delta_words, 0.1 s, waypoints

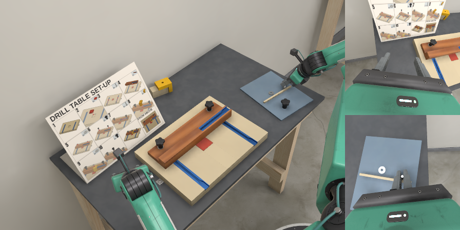R 432 1157 1284, -45 82 35, 61 0 79, 6. L -219 994 707, -30 67 68, 92 2 38, 70. Base. Camera 2013, -5 72 69, 100 7 0

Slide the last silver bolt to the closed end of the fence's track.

R left 9 up 25 near 6 tipaway 0 close 6 L near 1 B500499500
